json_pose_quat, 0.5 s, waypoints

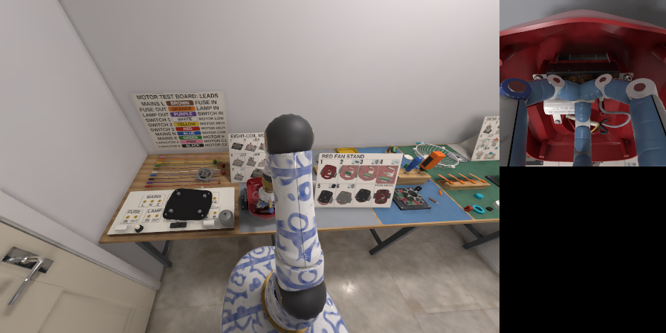R 440 -71 882, 8 -1 -100, 67 74 5, 2, tips 0 -10 131, 6 0 132, -11 6 132. Base. Head -15 45. Camera 19 130 1611, 68 -18 -71, -26 -97 0
{"arm": {"position": [0.440, -0.071, 0.882], "rotation": [0.042, 0.362, 0.931, 0.010], "gripper": 0.002, "thumb": [0.000, -0.010, 0.131], "index": [0.006, 0.000, 0.132], "middle": [-0.011, 0.006, 0.132]}, "base": [0.000, 0.000, 0.000], "head": [-0.263, 0.787]}

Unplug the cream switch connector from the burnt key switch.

{"arm": {"position": [0.441, -0.071, 0.903], "rotation": [0.044, 0.362, 0.931, 0.010], "gripper": 0.000, "thumb": [0.000, -0.002, 0.126], "index": [-0.006, -0.004, 0.122], "middle": [0.001, -0.003, 0.122]}, "head": [-0.260, 0.786]}
